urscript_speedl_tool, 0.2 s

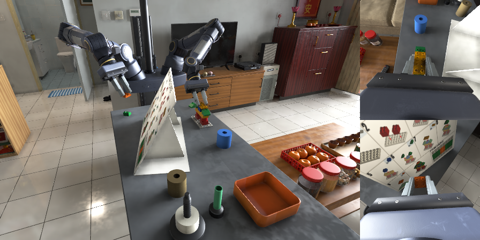R -234 281 794, 47 83 -28, -50 -1 -87, 31. L 99 381 895, 23 65 -72, -95 0 -31, 31. Base. Camera 483, -1 47 88, 100 2 0

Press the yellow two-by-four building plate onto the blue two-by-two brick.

speedl(in_tool([0.000, 0.000, 0.000, 0.00, 0.00, 0.00]), a=5) # right
rq_move(254) # right
speedl(in_tool([-0.027, -0.002, 0.022, 0.00, 0.00, 0.00]), a=5) # left
rq_move(255) # left
set_base([0.000, 0.000, 0.00])
